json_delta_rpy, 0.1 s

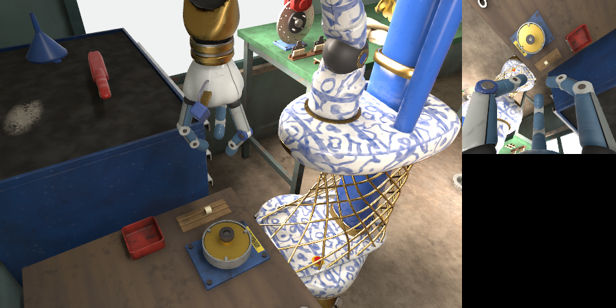R 494 227 1030, -1 -1 -100, 49 -87 1, 34, tips 0 -31 145, 19 11 144, -19 11 144. Camera 634 645 1366, -29 -71 -64, -93 37 0

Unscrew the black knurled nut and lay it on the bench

{"arm": {"position": {"x": 1.6, "y": 15.2, "z": -16.3}, "rotation": {"roll": 0.1, "pitch": -0.1, "yaw": -8.6}, "grip": 0.32, "thumb": {"thumb_x": 0.0, "thumb_y": 1.9, "thumb_z": 0.5}, "index": {"index_x": 1.9, "index_y": 0.9, "index_z": 0.5}, "middle": {"middle_x": -1.9, "middle_y": 0.9, "middle_z": 0.5}}}
